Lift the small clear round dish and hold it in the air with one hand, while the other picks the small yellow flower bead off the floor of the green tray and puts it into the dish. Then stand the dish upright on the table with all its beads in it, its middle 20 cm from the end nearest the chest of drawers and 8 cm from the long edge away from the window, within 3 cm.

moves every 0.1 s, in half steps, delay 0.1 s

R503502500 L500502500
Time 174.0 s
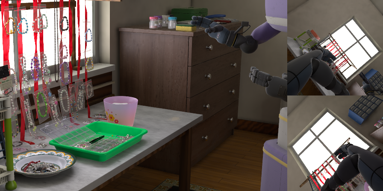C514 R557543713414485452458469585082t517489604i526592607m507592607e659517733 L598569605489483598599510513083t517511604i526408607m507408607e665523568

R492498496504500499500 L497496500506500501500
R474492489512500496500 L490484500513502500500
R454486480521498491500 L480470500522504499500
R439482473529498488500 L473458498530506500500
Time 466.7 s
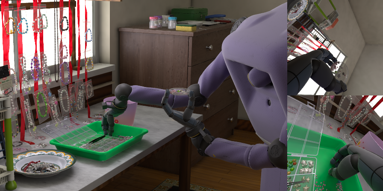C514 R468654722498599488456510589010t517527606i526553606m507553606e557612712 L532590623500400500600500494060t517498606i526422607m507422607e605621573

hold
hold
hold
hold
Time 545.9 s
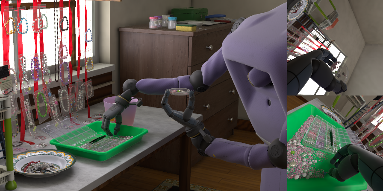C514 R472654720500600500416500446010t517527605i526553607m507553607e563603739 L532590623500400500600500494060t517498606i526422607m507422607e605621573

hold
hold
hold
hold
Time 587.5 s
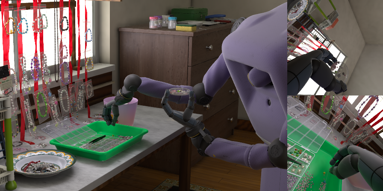C514 R471643723500600500425500566000t517533605i526549606m507549606e564613722 L532590623500400500600500494060t517498606i526422607m507422607e605621573

Rt500498501i500501501m500501501
hold
hold
Ri500501500m500501500
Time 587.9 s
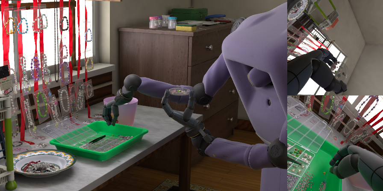C514 R471643723500600500425500566000t517533605i526548607m507548607e564613722 L532590623500400500600500494060t517498606i526422607m507422607e605621573

hold
hold
hold
hold
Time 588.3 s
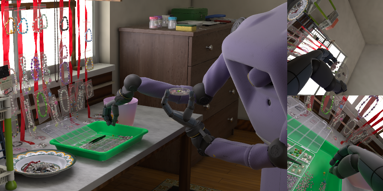C514 R471643723500600500425500566001t517532606i526549606m507549606e564613722 L532590623500400500600500494060t517498606i526422607m507422607e605621573

hold
hold
R502506499501492502500t500495500i500504500m500504500
R502512496501482502500
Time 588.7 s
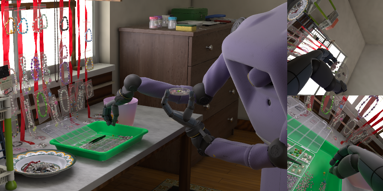C514 R471643723500600500425500566001t517532606i526549606m507549606e564613722 L532590623500400500600500494060t517498606i526422607m507422607e605621573

R504520492501472502500t500496500i500504500m500504500
R504526492501466502500
R502532493501470502500
R504534495501478502500
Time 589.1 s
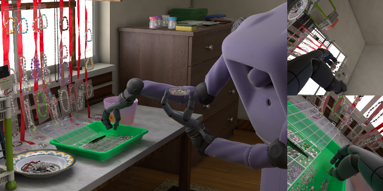C514 R471647722499600501414499551010t517527606i526553606m507553606e567613726 L532590623500400500600500494060t517498606i526422607m507422607e605621573

R504528495
R503520500
R502510499
R502504499
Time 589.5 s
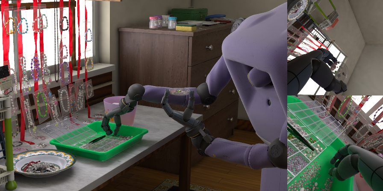C514 R471654721498600501409498542010t517527606i526553606m507553606e569614727 L532590623500400500600500494060t517498606i526422607m507422607e605621573

hold
hold
hold
hold
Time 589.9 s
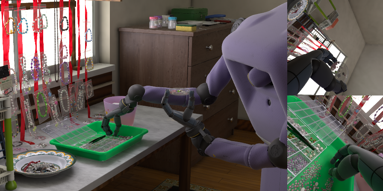C514 R471654721498600501409498542010t517527606i526553606m507553606e569614726 L532590623500400500600500494060t517498606i526422607m507422607e605621573

hold
hold
hold
hold
